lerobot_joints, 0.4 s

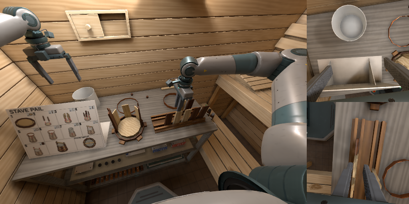R joints 102 54 -103 123 -86 82 -19, 504 -264 1047, 1 1 -100, 100 -4 0, 26. L joints 105 37 -91 68 98 -102 31, 722 333 1199, 0 0 -100, 0 -100 0, 128. Torso joints 780. Base. Camera 135 -21 1508, 69 -17 -71, -24 -97 0
{"right_j1.pos": 102.0, "right_j2.pos": 53.7, "right_j3.pos": -103.4, "right_j4.pos": 123.3, "right_j5.pos": -86.3, "right_j6.pos": 82.3, "right_j7.pos": -19.3, "right_grip.pos": 20, "left_j1.pos": 104.8, "left_j2.pos": 37.5, "left_j3.pos": -90.9, "left_j4.pos": 67.5, "left_j5.pos": 97.8, "left_j6.pos": -101.8, "left_j7.pos": 30.8, "left_grip.pos": 100, "t1.pos": 780.4, "forward.pos": 0.0, "left.pos": 0.0, "turn_left.pos": 0.0}

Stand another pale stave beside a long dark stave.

{"right_j1.pos": 98.2, "right_j2.pos": 55.7, "right_j3.pos": -105.6, "right_j4.pos": 124.2, "right_j5.pos": -90.8, "right_j6.pos": 79.9, "right_j7.pos": -22.3, "right_grip.pos": 20, "left_j1.pos": 104.8, "left_j2.pos": 37.4, "left_j3.pos": -90.9, "left_j4.pos": 67.5, "left_j5.pos": 97.8, "left_j6.pos": -101.8, "left_j7.pos": 30.8, "left_grip.pos": 100, "t1.pos": 780.2, "forward.pos": 0.2, "left.pos": -0.1, "turn_left.pos": 0.0}
